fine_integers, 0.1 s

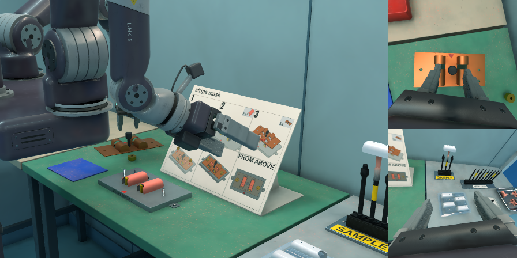R 258 -431 301, 82 -21 -53, 2 -92 39, 94. L 490 436 88, 12 44 -89, 97 -24 1, 50. Base. Camera -299 -1087 595, 55 78 -29, 82 -58 0
25836,-43094,30117,24609,2835,12894,9400,49040,43552,8828,-22097,-17333,-5434,5007,0,0,0

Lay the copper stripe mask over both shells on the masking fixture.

25843,-43086,30118,24605,2837,12893,9400,49328,43634,7346,-22097,-17338,-5435,5007,3,13,-1
